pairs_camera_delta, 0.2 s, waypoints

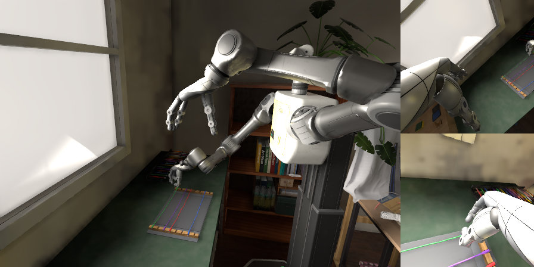R -148 287 1286, -25 96 10, -65 -24 72, 4, tips 17 36 123, 19 66 124, 7 47 80, -11 43 71. L -16 -17 649, -2 96 28, 93 12 -35, 104, tips 9 10 133, 25 -112 135, 6 -113 135, -11 -113 131. Base. Camera 718, 2 -96 -29

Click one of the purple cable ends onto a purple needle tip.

R: position x=+0 y=+19 z=-58 rotation rx=-0.8 ry=-10.0 rz=-2.8 grip=-1 thumb thumb_x=+0 thumb_y=+1 thumb_z=+0 index index_x=+0 index_y=-1 index_z=+0 middle middle_x=+0 middle_y=+0 middle_z=+0 ring ring_x=+0 ring_y=+0 ring_z=+0 | L: position x=+0 y=+0 z=+0 rotation rx=-0.1 ry=+0.0 rz=+0.0 | base forward=+0 left=+0 turn_left=+0.0
